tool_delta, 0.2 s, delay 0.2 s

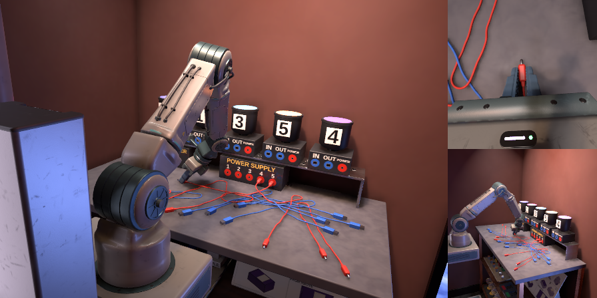R -125 487 1121, -52 81 25, 44 0 90, 12. Base. Camera 502, 2 30 95, 100 -6 0

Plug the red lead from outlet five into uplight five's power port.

R501501491501499502489 B500500500
